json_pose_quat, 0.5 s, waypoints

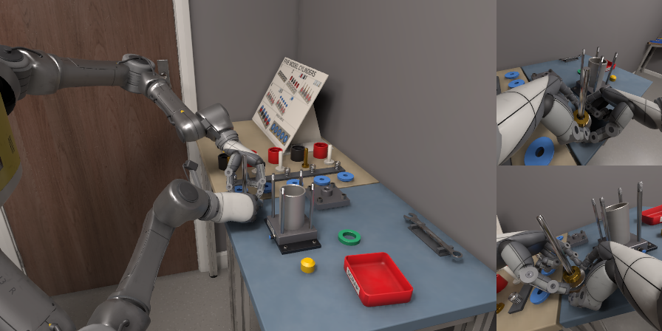R 619 51 16, 31 75 -59, 93 -38 0, 27, tips 13 19 134, 18 77 135, 7 48 68, -11 47 60. L 621 56 46, -24 -57 -79, -92 39 0, 28, tips 13 -19 134, 16 -80 136, 7 -47 79, -11 -44 70. Base. Camera 444 -740 500, 21 89 -42, 97 -24 -2
{"right": {"position": [0.619, 0.051, 0.016], "rotation": [0.252, -0.738, -0.498, -0.379], "gripper": 0.027, "thumb": [0.013, 0.019, 0.134], "index": [0.018, 0.077, 0.135], "middle": [0.007, 0.048, 0.068], "ring": [-0.011, 0.047, 0.060]}, "left": {"position": [0.621, 0.056, 0.046], "rotation": [0.271, 0.520, -0.789, 0.181], "gripper": 0.028, "thumb": [0.013, -0.019, 0.134], "index": [0.016, -0.080, 0.136], "middle": [0.007, -0.047, 0.079], "ring": [-0.011, -0.044, 0.070]}, "base": [0.000, 0.000, 0.000]}

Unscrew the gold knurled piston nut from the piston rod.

{"right": {"position": [0.619, 0.051, 0.014], "rotation": [0.253, -0.742, -0.493, -0.377], "gripper": 0.012, "thumb": [0.016, 0.045, 0.128], "index": [0.020, 0.052, 0.128], "ring": [-0.011, 0.046, 0.061]}, "left": {"position": [0.624, 0.056, 0.046], "rotation": [0.302, 0.341, -0.883, 0.115], "gripper": 0.025, "thumb": [0.013, -0.021, 0.134], "index": [0.016, -0.079, 0.136], "ring": [-0.011, -0.044, 0.071]}}
